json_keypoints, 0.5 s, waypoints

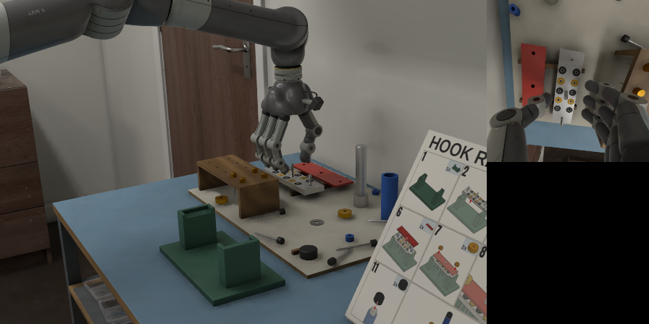R 813 57 78, 0 0 -100, -100 -3 0, 56, tips 0 -41 176, 30 39 178, 0 39 178, -30 39 178. Base. Camera -24 -1138 540, 49 82 -31, 85 -53 -5
{"arm": {"points": [812.9, 56.3, 198.1, 850.9, 57.6, 78.0, 774.5, 55.5, 78.2], "thumb": [0.0, -40.8, 175.6], "index": [30.3, 38.9, 177.6], "middle": [0.0, 38.9, 177.6], "ring": [-30.3, 39.0, 177.6]}, "base": [0.0, 0.0, 0.000]}

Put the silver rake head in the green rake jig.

{"arm": {"points": [814.6, 54.4, 189.9, 853.1, 52.3, 69.9, 776.3, 57.5, 69.9], "thumb": [0.0, -41.1, 175.7], "index": [30.3, 39.3, 177.7], "middle": [0.0, 39.3, 177.7], "ring": [-30.3, 39.3, 177.7]}}
